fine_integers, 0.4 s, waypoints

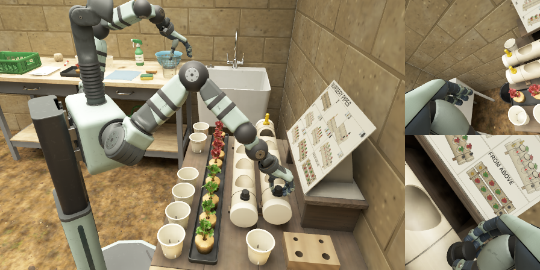R 501 -472 158, 2 1 -100, 85 -53 1, 24, tips 13 18 104, 18 56 105, 4 54 104, -10 51 102. L 467 150 482, 0 0 -100, -100 0 0, 81, tips 13 10 103, 18 -89 104, 3 -90 105, -11 -90 102. Base. Camera -118 -952 796, 47 73 -50, 84 -54 0
50094,-47176,15798,-27431,-15256,-399,2428,1284,1830,10443,1846,5595,10533,362,5441,10403,-1024,5058,10174,46717,15009,48207,22207,-22210,-31,8060,1262,1030,10331,1773,-8901,10426,338,-8950,10525,-1054,-9013,10209,0,0,0

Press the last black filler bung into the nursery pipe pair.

50029,-47309,18965,-27467,-15267,-409,3363,1263,1614,10413,1744,6149,10534,363,6157,10476,-1024,6213,10173,46699,14927,48240,22206,-22211,-22,8060,1262,1030,10331,1773,-8901,10426,338,-8950,10525,-1054,-9013,10209,-4,-4,-3
